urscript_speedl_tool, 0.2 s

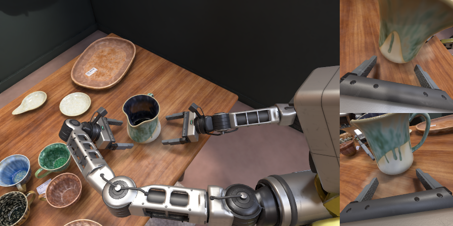R -3 804 522, -91 40 11, 12 0 99, 103. L -166 801 500, 69 64 34, 45 0 -89, 103. Camera 1591, 1 80 60, 100 -1 0

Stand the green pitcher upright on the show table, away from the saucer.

speedl(in_tool([-0.021, 0.021, 0.013, 0.02, 0.00, -0.01]), a=5) # right
rq_move(16) # right
speedl(in_tool([0.012, -0.026, 0.052, -0.12, 0.00, 0.10]), a=5) # left
rq_move(16) # left
